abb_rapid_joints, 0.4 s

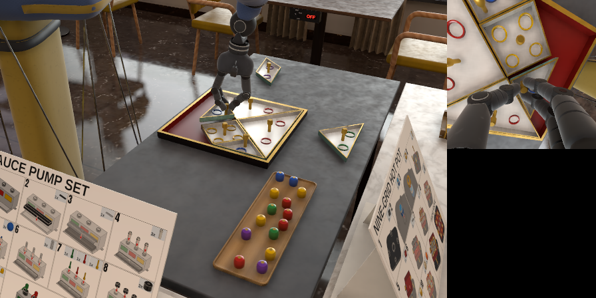R joints 83 39 -112 117 -69 -9 -8, 556 -174 76, -13 2 -99, -99 11 13, 1, tips 0 -13 176, 15 12 179, -15 10 178. Torso joints 835. Base. Camera 590 -1496 737, -3 85 -53, 100 5 2
MoveAbsJ [83.2,39.4,-112.2,117.0,-69.4,-9.2,-8.0], vmax, fine, tool0;
g_MoveTo 1.1;
Set_thumb [0.0,-12.9,176.4];
Set_index [15.2,11.8,178.5];
Set_middle [-15.2,9.6,178.5];
Set_torso [835.3];
Set_base [0.0,0.0,0.0];

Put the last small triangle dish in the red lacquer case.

MoveAbsJ [82.3,39.1,-112.7,115.9,-68.6,-9.8,-8.7], vmax, fine, tool0;
g_MoveTo 0.0;
Set_thumb [0.0,-2.4,171.9];
Set_index [15.2,3.8,175.4];
Set_middle [-15.2,1.3,174.9];
